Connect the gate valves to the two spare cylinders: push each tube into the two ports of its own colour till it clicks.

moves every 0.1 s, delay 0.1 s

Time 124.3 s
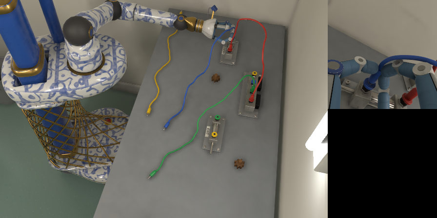C555 R581774547597503474474500403003t500485632i505503631m495506631e441764577

R501514498i471482461
R501515498
R501516498t500527477m527481463
hold
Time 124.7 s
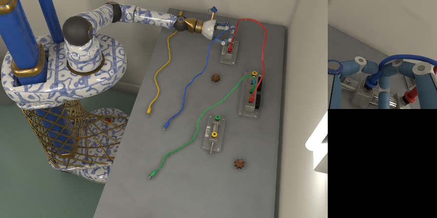C555 R581775547597503474474500403003t500485632i505503632m496506631e441767575

hold
hold
hold
R500506499
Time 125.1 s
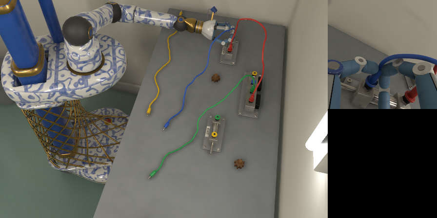C555 R581775547597503474474501403003t500485632i505503632m496506632e441767575

R500501499
R499499500
R499497500
Rt500527476i470482460m528481462
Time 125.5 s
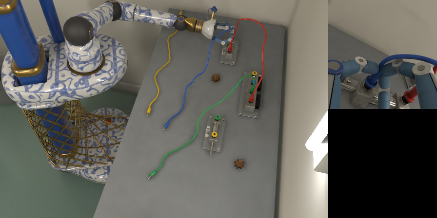C555 R581775547596504474474500403003t500485632i505503632m495506632e441765576

hold
hold
R500499499t500525479i472484465m526482467
R500500499t500516488i484491482m514489483
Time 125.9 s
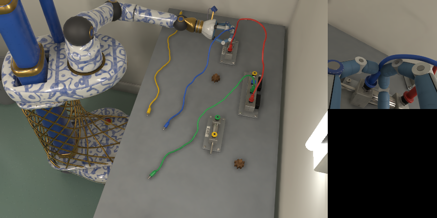C555 R581775547596504474474499403002t500485633i504503632m495506632e441765576

R499500500t500503497i503501497m497499497
R498500500t500498500i510505501m490503501
R495499501i512505501
R491498501t500501500i507504502m494500502
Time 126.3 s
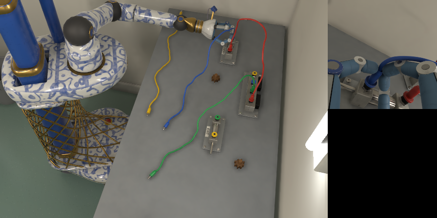C555 R580775547597504474474499403011t500483633i509506631m490508631e440766576

R486494502503500500500t500496500i509505501m493502501
R480490502508500500500t500492500i510505500m492504500
R475487500518502500500i507504500
R473486495527503500500i503502500
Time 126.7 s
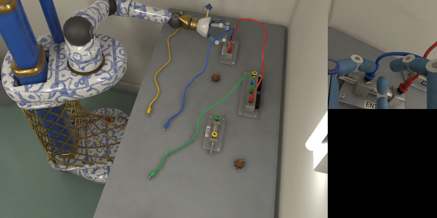C555 R573772547597506474474507404028t500478633i520511633m481510633e435760580

R476486489537505500500
R479487485545507500500
R482488481549510501500e518395491
R483490479550512501500
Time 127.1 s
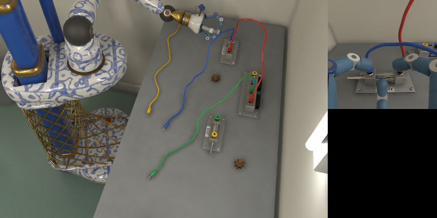C555 R563766543595519474468558425034t500475633i522513633m479512633e434728586

R484491478549514501500
R484492477548516501500
R484493475548518501500e522428448
R484495473547520501500e519439444
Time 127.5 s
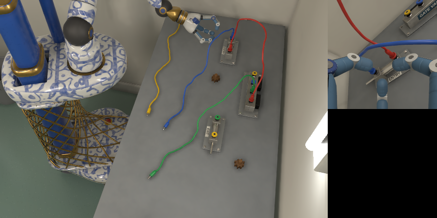C555 R556764533589537475459590489034t500475633i522513633m478512633e443688572

R483496472546523501500e516448442
R484497471545525502500e512456441
R483498469544527502500e508463442
R483500468543528503500e504470445
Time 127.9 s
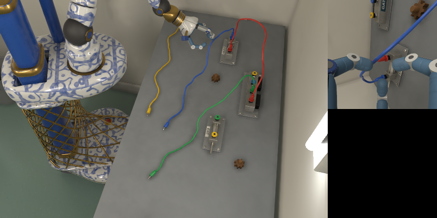C555 R548763521581554477468574560034t500475633i522513633m478512633e449666548

R483501468541530503500
R483502467539532503500
R483502466537533503500
R482503465537535504500
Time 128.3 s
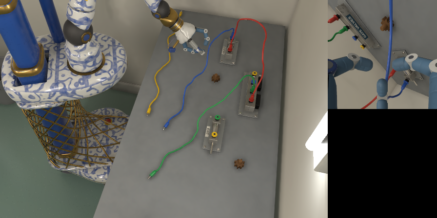C555 R540764508570569480504524597034t500475633i522513633m478512633e450655527

R482504464535537505500
R482505463533538505500
R481506462531540505500
R481506461529541505500
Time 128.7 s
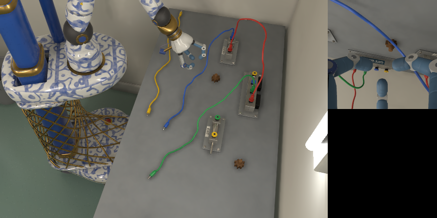C555 R532766493556581484555478581034t500475633i522513633m478512633e447651512

R481506462527542506500e507504511
R481507461525543507500e513508514
R479507459523545508500e520511514
R480507459521546508500e525513512
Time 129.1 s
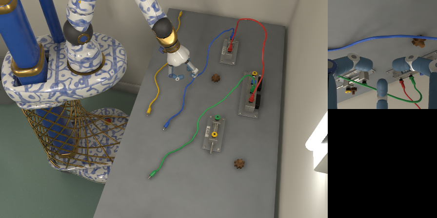C555 R523769477540591489590462521034t500475633i522513633m478512633e450652514

R479507458519547508500
R479507458516547508500
R478507458514548509500
R478507459512549510500
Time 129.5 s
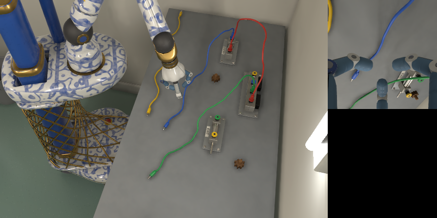C555 R514771460524597493583476450034t500475633i522513633m478512633e462659517

R478508458510548510500e539529490
R479509461508545509500e536530484
R482514466506539508500e539539488
R486520474504530507500e546560500
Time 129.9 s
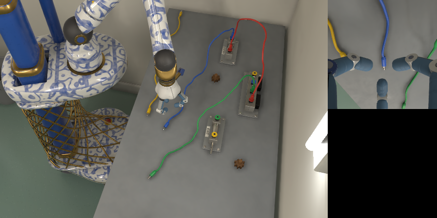C555 R504775443507600498534496406034t500475633i522513633m478512633e478671513

R491524483502519505500e540560504
R496524492500509502500e524543502
R497520497500504501500e513526500
R499514499e508517501
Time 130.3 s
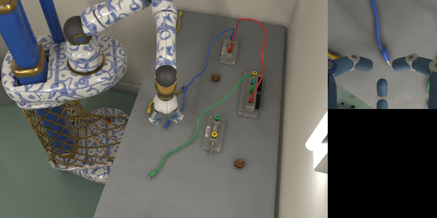C555 R500785437500600500510500401034t500475633i522513633m478512633e493693512

R500507500e504509501
Re501503501
hold
hold
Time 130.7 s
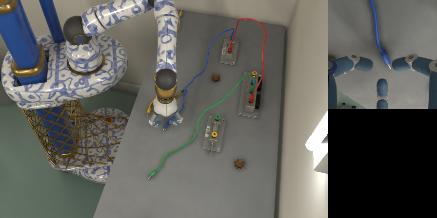C555 R500788437500600500510500400034t500475633i522513633m478512633e495698513

R501506502
R502513503500500499500
R503519503
R502521503
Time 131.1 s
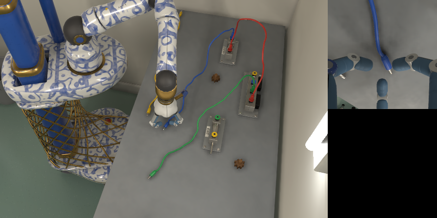C555 R501791437501600500510500400034t500475633i522513633m478512633e496699513

R501517502
R500510501
hold
Ri500500501
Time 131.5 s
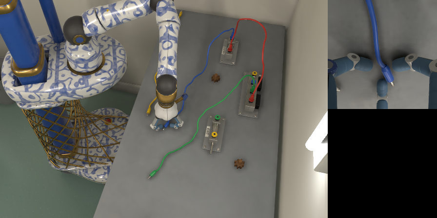C555 R501797438501600500510500400033t500476632i521512632m479512632e497702512

Rm500500501
hold
Rt500500501
R500501500
R501500501t500502501i498499501m502499501
R501500501500501500500t500505501i496498501m504498501
Ri496497500
R500501500t500504500i496497500m504498500
